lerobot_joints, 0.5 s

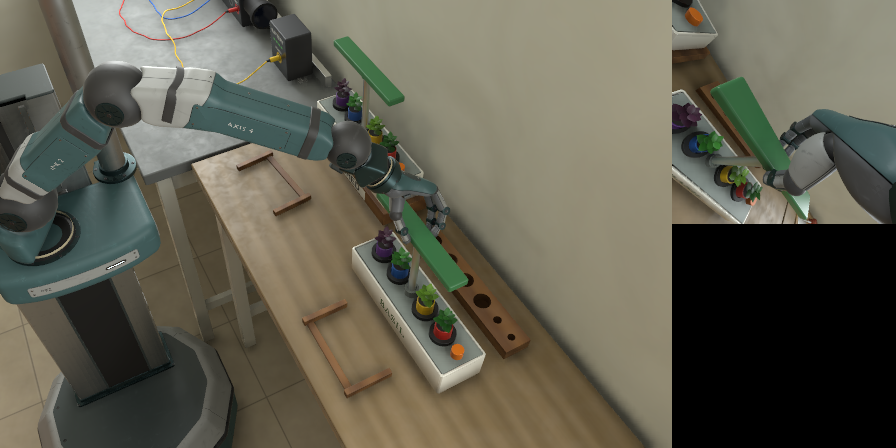R joints -59 37 73 27 -38, 432 611 255, 42 -2 -91, 2 100 -1, 35, tips 17 20 124, 23 70 125, 5 71 125. Torso joints 666. Base. Camera 1025 128 1154, -57 30 -76, 47 89 0
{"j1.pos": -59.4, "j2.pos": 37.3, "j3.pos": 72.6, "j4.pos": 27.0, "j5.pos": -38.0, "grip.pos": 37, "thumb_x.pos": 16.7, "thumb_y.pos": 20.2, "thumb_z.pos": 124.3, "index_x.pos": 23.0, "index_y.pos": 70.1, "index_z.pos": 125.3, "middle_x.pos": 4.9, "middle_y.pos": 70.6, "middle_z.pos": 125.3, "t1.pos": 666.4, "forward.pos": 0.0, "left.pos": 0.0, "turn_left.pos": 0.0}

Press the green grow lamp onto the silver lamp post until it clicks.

{"j1.pos": -59.3, "j2.pos": 37.3, "j3.pos": 72.4, "j4.pos": 27.4, "j5.pos": -38.1, "grip.pos": 51, "thumb_x.pos": 15.7, "thumb_y.pos": 14.8, "thumb_z.pos": 124.4, "index_x.pos": 21.9, "index_y.pos": 78.1, "index_z.pos": 125.4, "middle_x.pos": 4.6, "middle_y.pos": 77.9, "middle_z.pos": 125.3, "t1.pos": 666.5, "forward.pos": -0.1, "left.pos": 0.0, "turn_left.pos": 0.0}
